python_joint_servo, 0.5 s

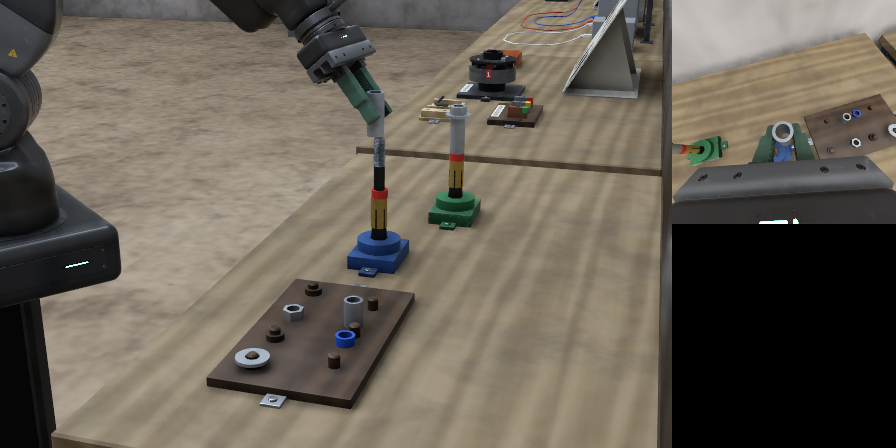R joints -62 27 106 -60 26 -92, 414 414 236, 58 27 -77, 43 -91 0, 23. Torso joints 501. Camera 1432 -344 538, -78 53 -34, 56 83 -1
arm.servo_j([-1.080, 0.465, 1.853, -1.053, 0.455, -1.614])
arm.gripper.move(0.023)
torso.move(0.501)

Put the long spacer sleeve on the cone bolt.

arm.servo_j([-1.154, 0.485, 1.843, -1.055, 0.444, -1.612])
arm.gripper.move(0.000)
